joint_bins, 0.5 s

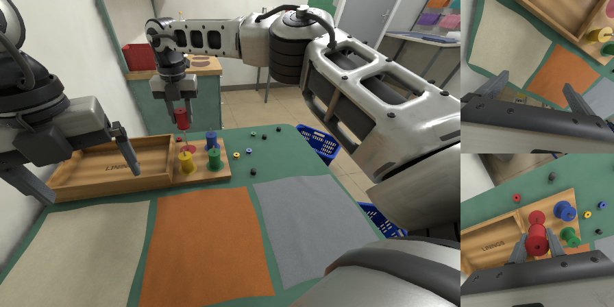R joints 105 14 -108 51 -70 88 59, 583 -125 140, 0 0 -100, -42 -91 0, 36. L joints 150 13 -136 109 -34 61 -125, 370 70 195, 0 0 -100, 0 -100 0, 110. Torso joints 331. Base. Head -28 42. Camera 114 -39 410, 66 -35 -67, -47 -88 0

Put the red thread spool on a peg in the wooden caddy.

126 128 127 130 127 125 129 65 128 128 128 128 128 128 128 255 128 128 128 128 128 128
